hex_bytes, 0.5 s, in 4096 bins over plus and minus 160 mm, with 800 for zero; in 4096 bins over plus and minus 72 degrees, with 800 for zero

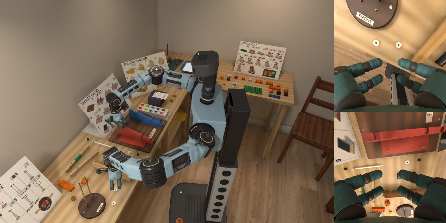R -296 1041 1099, 0 100 0, 89 0 -45, 27, tips 19 -21 109, 19 22 109, -19 22 109, -19 -21 109. L -249 1101 740, 0 100 0, -13 0 99, 26, tips 19 21 109, 19 -21 109, -19 -21 109, -19 22 109. Base. Camera 1212, 1 64 77, 100 -1 0

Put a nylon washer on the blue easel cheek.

663B5EBE8804806811C31800800800800800800800800800800800800800800800800800800C44800800800800800800800800800800800800800800800
